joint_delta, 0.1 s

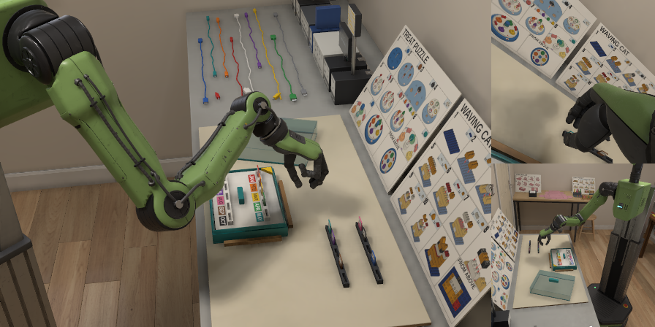R joints 4 32 110 -89 48, 473 -397 941, -2 -10 -99, 71 -70 5, 15, tips 15 32 124, 23 62 125, 6 62 125, -10 40 66. Torso joints 795. Base. Camera -444 -1164 1789, 58 60 -55, 70 -71 -5

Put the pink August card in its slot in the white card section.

R545507374569440499t500500500i501501500m500500500r500500500
